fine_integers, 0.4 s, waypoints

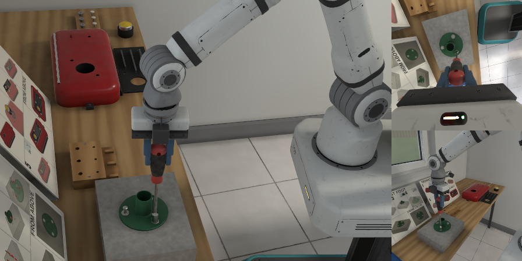R 534 170 266, 0 -1 -100, -100 -3 0, 31. Base. Camera 573 1061 1065, -10 -77 -63, -100 6 7
53441,16987,26641,22546,-21818,162,3135,0,0,0

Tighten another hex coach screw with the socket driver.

53562,16884,26600,10092,-29663,82,0,23,1,0
